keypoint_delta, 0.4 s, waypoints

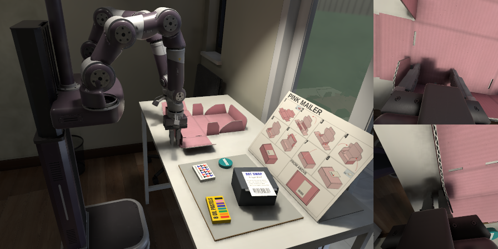R -30 591 975, -1 100 -1, 96 1 28, 16. L -29 596 1196, 20 98 6, 29 0 -96, 76. Base. Camera 1433, 2 46 89, 100 -4 0

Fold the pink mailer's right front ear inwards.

R523489519454499486547500513 L499512500499501501499500501 B500500500
